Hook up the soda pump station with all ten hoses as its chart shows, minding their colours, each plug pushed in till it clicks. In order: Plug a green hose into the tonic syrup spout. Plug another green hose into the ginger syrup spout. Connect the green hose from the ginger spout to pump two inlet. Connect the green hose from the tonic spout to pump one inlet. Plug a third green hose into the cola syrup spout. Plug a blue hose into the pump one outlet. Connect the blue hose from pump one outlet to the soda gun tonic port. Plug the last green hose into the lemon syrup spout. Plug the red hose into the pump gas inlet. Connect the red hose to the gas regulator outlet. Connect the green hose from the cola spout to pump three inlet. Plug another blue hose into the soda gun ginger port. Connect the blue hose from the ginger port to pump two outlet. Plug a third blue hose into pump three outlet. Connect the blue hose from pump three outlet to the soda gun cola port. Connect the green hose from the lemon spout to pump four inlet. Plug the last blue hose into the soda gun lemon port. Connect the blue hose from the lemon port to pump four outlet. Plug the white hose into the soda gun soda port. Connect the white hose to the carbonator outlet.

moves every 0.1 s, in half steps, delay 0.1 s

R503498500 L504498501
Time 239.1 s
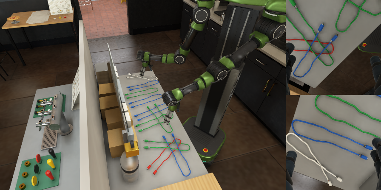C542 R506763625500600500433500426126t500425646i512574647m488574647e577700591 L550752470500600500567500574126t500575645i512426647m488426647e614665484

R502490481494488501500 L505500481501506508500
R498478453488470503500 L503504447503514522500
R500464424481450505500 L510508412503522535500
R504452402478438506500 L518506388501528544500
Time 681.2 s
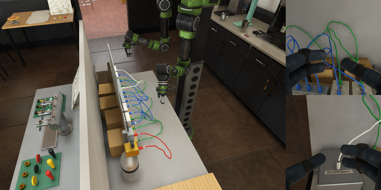C542 R461734665500599488539489408023t500479629i512519631m488520631e550703651 L528721482496598518505518402022t500520630i512481630m488481631e576703550

R568438595494492495500
R561446585494494495500
R552454570495494496500
R533472543
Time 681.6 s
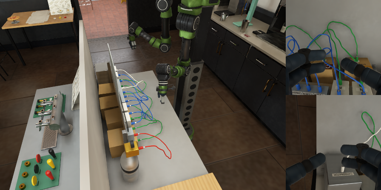C542 R474723682503598483543483411023t500479629i512519631m488520631e551703648 L528721482496598518505518402022t500520630i512481630m488481631e576703550

R517486521
hold
hold
hold
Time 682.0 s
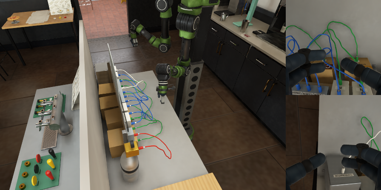C542 R476721685504598483543483411023t500479629i512519631m488520631e551703648 L528721482496598518505518402022t500520630i512481630m488481631e576703550

hold
R502500501
hold
hold
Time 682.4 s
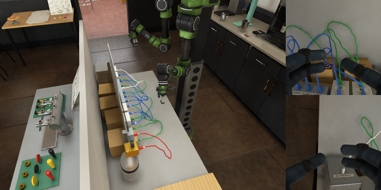C542 R475721685504598483543483411023t500479629i512519631m488520631e551703648 L528721482496598518505518402022t500520630i512481630m488481631e576703550

hold
hold
hold
hold
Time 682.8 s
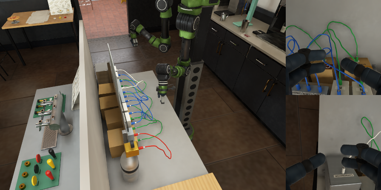C542 R475721685504598483543483411023t500479629i512519631m488520631e551703648 L528721482496598518505518402022t500520630i512481630m488481631e576703550

done
